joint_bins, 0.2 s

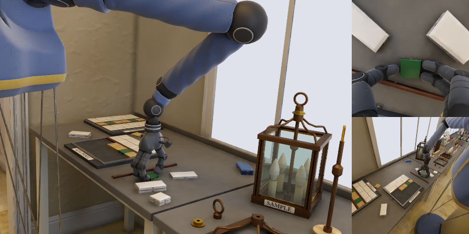R joints 75 67 -124 129 -52 -33 -36, 386 -382 10, 0 0 -100, -100 4 0, 52, tips 0 -38 162, 15 37 164, -15 37 164. Torso joints 855. Base. Camera -726 -1179 553, 83 52 -22, 54 -84 6

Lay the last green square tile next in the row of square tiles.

127 128 128 127 129 128 127 74 128 128 128 128 128 128 128 128 128 128 128 128 128
